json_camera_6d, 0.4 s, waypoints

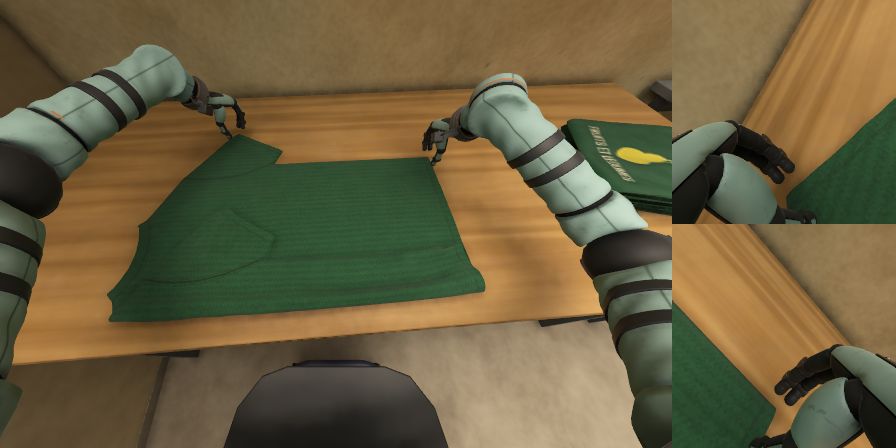R 235 -174 556, 0 53 85, -8 -85 52, 41, tips 12 13 105, 18 66 105, 3 67 106. L -272 -254 603, 0 53 85, -41 77 -48, 36, tips 12 -15 104, 18 -64 105, 3 -64 105. Base. Head 0 42. Camera 426, 0 -53 -85
{"right": {"position": [0.235, -0.174, 0.556], "rotation": [-0.997, 0.071, -0.043, -0.083, -0.847, 0.524], "gripper": 0.041, "thumb": [0.012, 0.013, 0.105], "index": [0.018, 0.066, 0.105], "middle": [0.003, 0.067, 0.106]}, "left": {"position": [-0.272, -0.254, 0.603], "rotation": [0.912, 0.346, -0.222, -0.411, 0.773, -0.483], "gripper": 0.036, "thumb": [0.012, -0.015, 0.104], "index": [0.018, -0.064, 0.105], "middle": [0.003, -0.064, 0.105]}, "base": [0.000, 0.000, 0.000], "head": [0.001, 0.733]}

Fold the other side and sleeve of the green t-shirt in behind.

{"right": {"position": [0.230, -0.162, 0.586], "rotation": [-0.996, 0.072, -0.043, -0.084, -0.846, 0.526], "gripper": 0.042, "thumb": [0.012, 0.012, 0.105], "index": [0.018, 0.066, 0.105], "middle": [0.003, 0.066, 0.105]}, "left": {"position": [-0.282, -0.244, 0.637], "rotation": [0.906, 0.360, -0.224, -0.424, 0.771, -0.476], "gripper": 0.036, "thumb": [0.012, -0.015, 0.104], "index": [0.018, -0.064, 0.105], "middle": [0.003, -0.064, 0.105]}, "base": [0.000, 0.000, 0.000], "head": [0.000, 0.731]}
